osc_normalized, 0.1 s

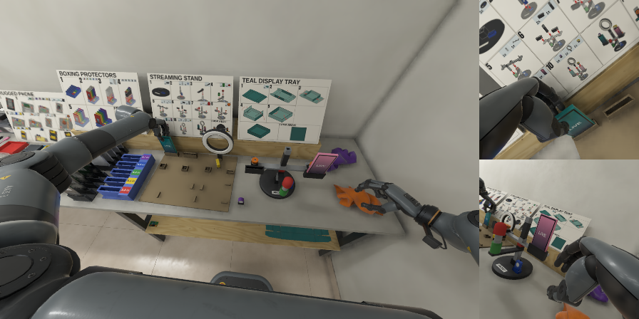R 433 -402 186, 32 49 -81, 82 28 49, 37, tips 17 20 123, 26 73 124, 6 73 125, -13 40 66. L 703 460 152, -1 1 -100, -100 3 1, 19, tips 17 -29 123, 25 -66 124, 6 -64 125, -13 -40 66. Head 6 50. Camera 127 8 708, 64 7 -77, 10 -99 0

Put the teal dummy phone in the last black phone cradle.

[0.000, 0.000, 0.000, 0.000, 0.000, 0.000, 0.24, 0.000, 0.000, 0.000, 0.000, 0.000, 0.000, 0.000, 0.000, 0.000, 0.000, 0.000, 0.000, 0.002, -0.002, -0.011, 0.000, 0.000, 0.000, 0.73, 0.000, -0.006, 0.000, 0.000, 0.006, 0.000, 0.000, 0.008, 0.000, 0.000, 0.000, 0.000, 0.000, 0.000]
